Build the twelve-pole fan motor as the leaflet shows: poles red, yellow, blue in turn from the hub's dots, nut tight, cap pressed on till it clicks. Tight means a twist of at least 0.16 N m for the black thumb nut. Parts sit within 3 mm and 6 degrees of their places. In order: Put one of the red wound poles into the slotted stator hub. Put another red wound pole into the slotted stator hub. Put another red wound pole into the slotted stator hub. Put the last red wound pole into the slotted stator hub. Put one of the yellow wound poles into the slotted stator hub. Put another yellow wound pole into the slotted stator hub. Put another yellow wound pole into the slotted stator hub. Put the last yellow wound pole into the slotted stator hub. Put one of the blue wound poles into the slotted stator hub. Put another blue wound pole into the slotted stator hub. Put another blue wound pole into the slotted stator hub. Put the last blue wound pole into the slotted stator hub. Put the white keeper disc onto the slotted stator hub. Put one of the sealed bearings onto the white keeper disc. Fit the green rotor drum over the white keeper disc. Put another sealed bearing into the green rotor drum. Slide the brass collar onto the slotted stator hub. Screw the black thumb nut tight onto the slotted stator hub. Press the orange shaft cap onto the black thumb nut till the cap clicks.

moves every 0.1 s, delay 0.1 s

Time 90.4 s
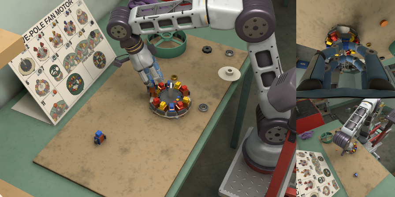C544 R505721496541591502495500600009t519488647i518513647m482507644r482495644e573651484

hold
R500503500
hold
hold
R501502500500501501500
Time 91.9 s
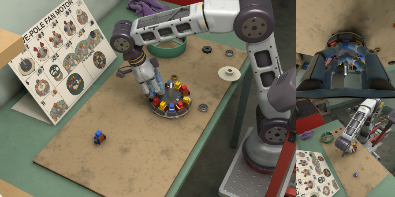C544 R506732496540591501497500600009t519488647i518513647m482507644r482495644e572651484

hold
Rt500508497i500489496m500495498r500505498
R500499500t500502499i500497499m500499499r500502499
R499495500t500499500i500501500m500501500r500499500
R498491499
R495485498500498501500t500499500i500501500m500501500r500499500
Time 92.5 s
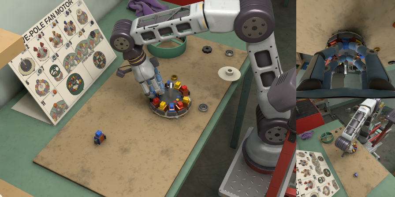C544 R506730496540591501497500600012t519487647i518515647m482508644r482494644e572651484

R491481494500496503500r500499500
R482481485499489508500t500496500i500503500m500505501r500494501
R472484475498481513500t500493500i500506500m500510502r500489502
R464490466496474517500t500491500i500509500m500514502r500485502
R459495462494471519500t500492500i500508500r500488502
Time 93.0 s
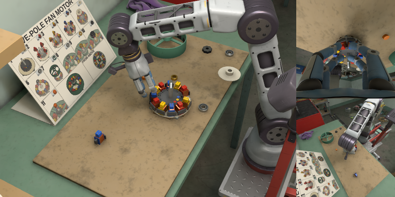C544 R494722486524597506473500596024t519480647i518520647m482517646r482484646e573651481

R457499461491469520500i500505500m500507501r500492501
R455501461489469519500m500504500r500496500
R454504461487469518500
R454508462485470516500m500501500
R461514468486474513500
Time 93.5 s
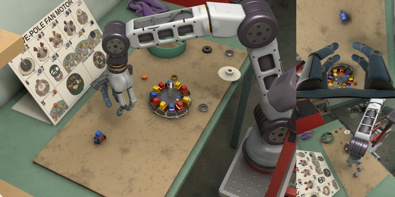C544 R471723466493599491427501568033t519475647i518525647m482524646r482476647e569652478

R469518476489480510500
R482517487493489506500
R492514495
R499508499498499501500
hold
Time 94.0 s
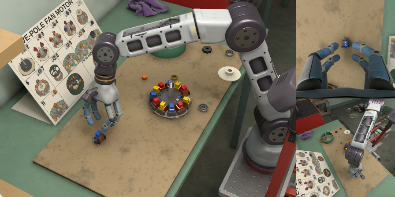C544 R462730459487597478415500553033t519475647i518525647m482524646r482476647e563655478

hold
R500500501
R500501501t500503499i500497499m500499500r500502500
R500504501t500506500i500494500m500496500r500505500
R500508500
R501513500t500505500i500495500m500496500r500505500
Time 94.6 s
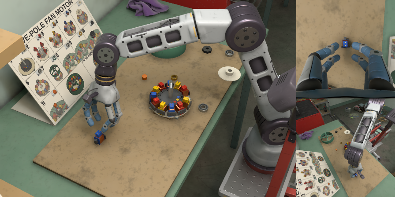C544 R462731459486596477415500553026t519479647i518521647m482522646r482479647e563655478

R501516500t500505500i500494500m500496500r500505500
R500514501t500505500i500494500m500496500r500505500
R500510501t500505500i500495500m500496500r500505500
R500505500t500505500i500494500m500496500r500505500
Rt500501500m500496500r500505500
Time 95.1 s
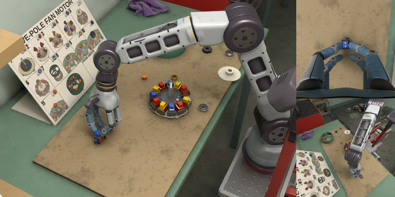C544 R462738459486596477415500553012t519486647i518514647m482517646r482485647e562655478

Ri500499499m500496500
Ri500500499m500496500
R500500500t500504498i500495498m500499499r500502499
R500498500t500507497i500489496m500494497r500507497
R500494500t500511496i500484494m500489495r500512494
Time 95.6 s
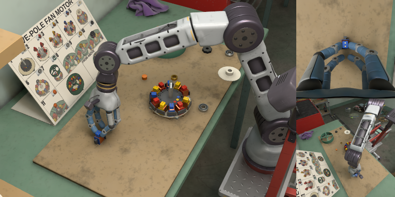C544 R462738459486596477415500553011t519486647i518513647m482512646r482490646e562655478

R502490500t500512495i500482493m500488495r500513494
R510483503501503500500i500483493r500509496
R521476506501507500500
R538472510500512500500
R551475514499517499500
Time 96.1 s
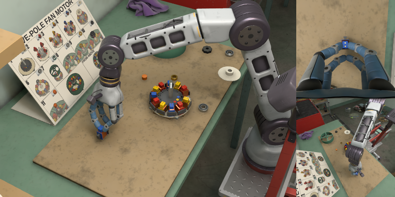C544 R468730461485597479419500558009t519487647i518512647m482507644r482496644e573651478

R559479517500520500500
R560484520500521500500
R560486523500521500500
R559488525500521499500
R558490528500521499500
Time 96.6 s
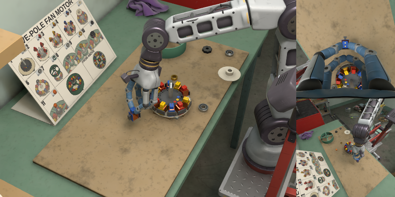C544 R497721471478596485444500583009t519487647i518512647m482507644r482496644e608645479

R556493531500522499500
R554495534501522499500
R552498535501522499500
R548503536500521499500
R543509534500519499500
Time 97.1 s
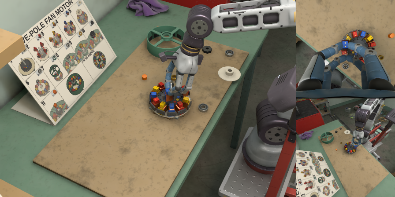C544 R525718487474596494479501598009t519487647i518512647m482507644r482496644e636650473

R531515525501514499500
R519519516501508499500
R508518508
R502512503
R500506500
